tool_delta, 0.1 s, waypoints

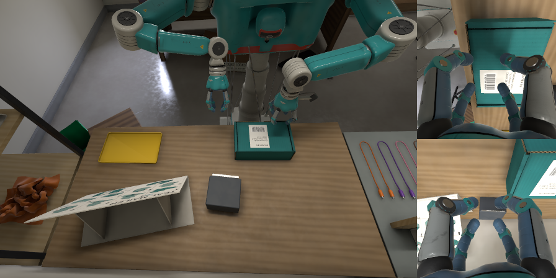R -8 620 520, -3 87 -50, 68 -35 -65, 34, tips 0 -24 123, 24 0 123, 0 23 123, -24 0 123. L 235 660 493, 0 100 -1, 67 -1 -74, 53, tips 0 33 123, 33 0 123, 0 -33 123, -33 0 123. Base. Camera 810, -6 85 52, 100 7 0

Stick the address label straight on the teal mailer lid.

R500500500500500500501t500499500i500500500m500499500r501500499 L561539483500500499499i500500499m500500500r499500501 B500500500
